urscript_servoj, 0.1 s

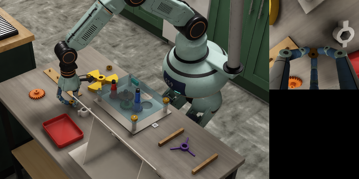R joints 12 37 85 3 48 -41, 530 -115 10, -1 0 -100, 89 46 -1, 23, tips 0 -21 144, 16 9 143, -16 9 143. Torso joints 165. Base. Camera 1171 1030 1115, -51 -59 -63, -77 64 2
servoj([0.2045, 0.6425, 1.4809, 0.0522, 0.8425, -0.7089])
rq_move(215)
set_thumb([0.000, -0.021, 0.144])
set_index([0.016, 0.009, 0.143])
set_middle([-0.016, 0.009, 0.143])
set_torso([0.165])
set_base([0.000, 0.000, 0.0000])

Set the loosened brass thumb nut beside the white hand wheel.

servoj([0.1979, 0.5996, 1.4907, 0.0487, 0.8713, -0.5723])
rq_move(190)
set_thumb([0.000, -0.028, 0.147])
set_index([0.025, 0.014, 0.147])
set_middle([-0.025, 0.014, 0.147])
